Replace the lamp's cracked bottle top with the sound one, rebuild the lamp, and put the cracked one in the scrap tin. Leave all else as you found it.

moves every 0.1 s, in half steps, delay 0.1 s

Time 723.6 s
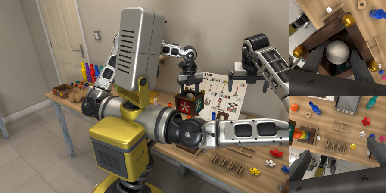C526 R589598439513591541596500471110e594589358 L542623481500600500600500505053e472551484

hold
hold
L500500500500500500488
hold
hold
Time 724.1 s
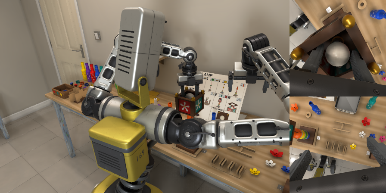C526 R589598439513591541596500471110e594589358 L542624481500600500600500505044e472551484

L500500500500500500495
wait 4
L500500500500476500500
L500498500500432500500
L500498500500398500500e503490480
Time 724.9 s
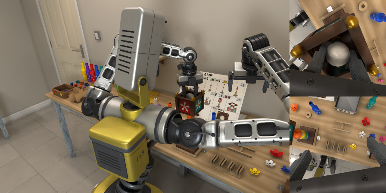C526 R589598439513591540596500471110e594589358 L541624481500600500598500519043e472551483

L500498500500386500500e502494489
L500498500500382500500e501496494
L500498500500380500500e500500500
L502498501502380501500e501502503
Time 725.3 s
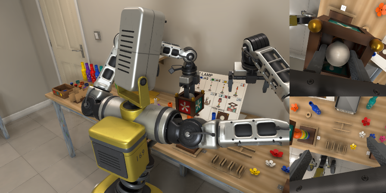C526 R589598439513591541596500471110e594589358 L541624481500600500550500587043e472549480

L502498501500380500500e501502503
L500498500500380500500e500500500
L500498500500380500500e501498498
L500498500500382500500e502498497
